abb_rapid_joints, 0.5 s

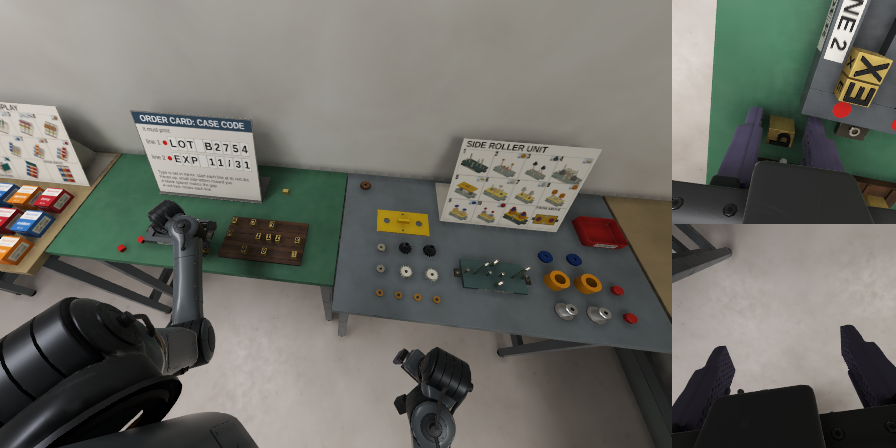R joints -1 10 -36 114 24 -109 13, 350 -100 922, 0 0 -100, 0 -100 0, 94. L joints -3 9 58 93 40 -103 32, 183 643 885, 1 0 -100, 78 63 0, 37. Torso joints 548. Base. Head 42 59. Camera 211 46 1666, 39 35 -85, 67 -74 0
T_ROB_R: MoveAbsJ [-1.5,10.3,-35.8,114.3,24.2,-108.5,13.4], vmax, fine, tool0;
T_ROB_R: g_MoveTo 94.0;
T_ROB_L: MoveAbsJ [-3.1,9.4,57.9,93.4,39.6,-102.6,31.7], vmax, fine, tool0;
T_ROB_L: g_MoveTo 36.9;
Set_torso [547.9];
Set_base [0.0,0.0,0.0];
Set_head [42.0,58.5];

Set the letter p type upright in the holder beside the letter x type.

T_ROB_L: MoveAbsJ [-3.1,9.4,58.0,93.4,39.6,-102.6,31.6], vmax, fine, tool0;
T_ROB_L: g_MoveTo 0.0;
Set_base [-0.1,-0.1,0.0];
Set_head [41.9,58.5];
